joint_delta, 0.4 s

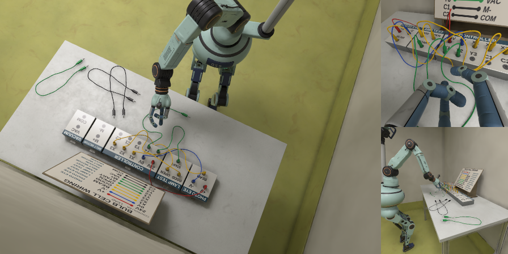R joints 44 33 120 114 45 -26, 476 -278 120, 79 7 -61, -29 -83 -47, 33, tips 0 28 102, 19 11 146, -19 11 147. Torso joints 269. Base. Camera 933 -253 1531, -31 8 -95, -9 99 11

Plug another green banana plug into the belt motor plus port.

R507497504439505365500t500500500i501499500m500500500
